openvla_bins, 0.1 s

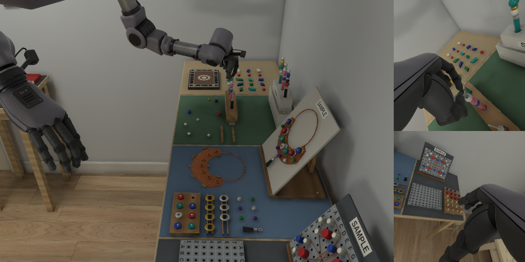R -270 35 684, 1 83 55, 87 26 -42, 96, tips 15 -12 123, 26 105 124, 5 106 125, -16 106 122, -40 102 103. L 142 -222 1460, 3 82 58, -33 55 -76, 2, tips 16 -33 109, 22 -56 110, 5 -44 67, -12 -41 60, -27 -39 53. Base. Camera 777, -1 -83 -55

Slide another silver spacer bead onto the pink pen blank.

128 128 128 128 128 128 255 128 128 128 128 128 128 128 128 128 128 128 128 128 128 128 128 130 129 128 128 128 0 128 128 128 128 128 128 128 128 128 128 128 128 128 128 128 128 128 128
